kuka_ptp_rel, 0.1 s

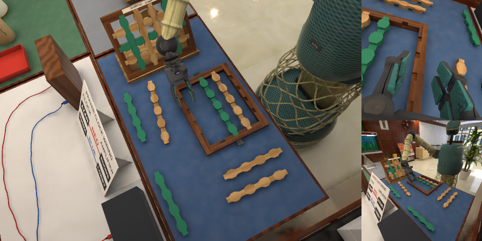R joints 132 26 22 102 29 -35 69, 783 -74 96, 10 76 -64, 99 -13 0, 50. Torso joints 473. Camera 978 395 1036, -13 -39 -91, -88 47 -7

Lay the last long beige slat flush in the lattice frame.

PTP_REL {A1 -1.32, A2 -0.65, A3 -0.48, A4 -3.81, A5 0.08, A6 -2.23, A7 1.08}
